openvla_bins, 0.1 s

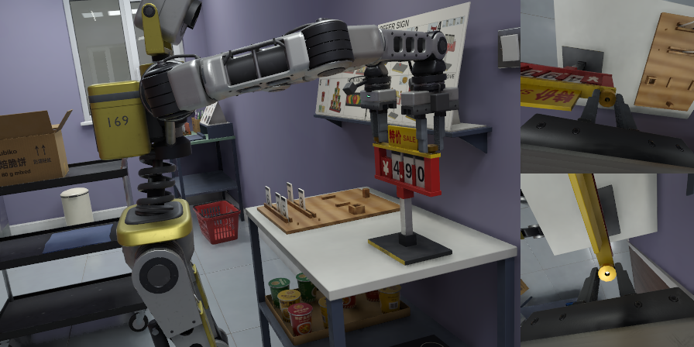R 371 -60 1025, 10 97 20, 96 -15 25, 29. L 310 -96 1224, 10 97 21, -20 -18 96, 27. Base. Camera 465, -11 -97 -20

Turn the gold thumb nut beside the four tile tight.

128 128 128 132 169 137 0 128 128 128 132 170 137 0 128 128 128
